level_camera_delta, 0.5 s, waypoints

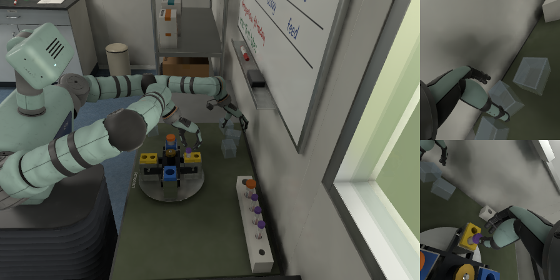R -42 621 778, 3 100 -1, 98 -3 -19, 20, tips 12 23 105, 18 57 105, 3 54 105. L 131 713 1019, 0 100 0, -97 0 24, 80, tips 12 7 104, 18 -86 105, 3 -85 105. Base. Camera 801, 2 61 79, 100 -4 0

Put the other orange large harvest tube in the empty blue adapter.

R660514406501500502527t500487500i500512500m501516500 L500500500500500500499t500500500i500500500m500500500 B500500500
